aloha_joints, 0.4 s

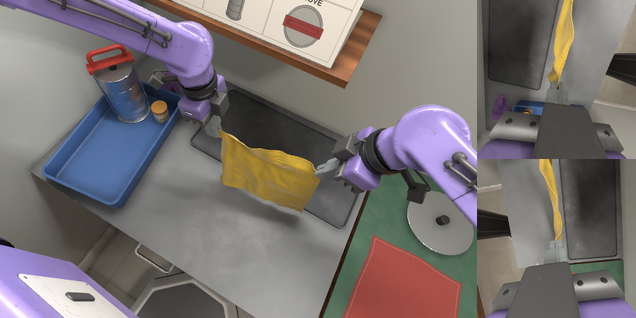R joints 114 44 65 100 -36 -78 -28, 507 -116 306, -4 36 -93, 99 10 0, 1. L joints 141 23 29 108 -22 -53 -33, 482 132 274, 2 -18 -98, -99 -11 0, 2. Torso joints 832. Base. Camera 219 -79 798, 40 22 -89, 55 -84 4
[2.468, 0.397, 0.507, 1.887, -0.381, -0.926, -0.574, 0.02, 1.997, 0.768, 1.136, 1.739, -0.620, -1.357, -0.497, 0.01, 0.832, 0.000, 0.000, 0.000]

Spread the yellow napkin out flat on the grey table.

[2.504, 0.335, 0.523, 1.847, -0.329, -1.031, -0.526, 0.00, 1.961, 0.809, 1.149, 1.733, -0.608, -1.323, -0.559, 0.00, 0.832, 0.000, 0.000, 0.000]
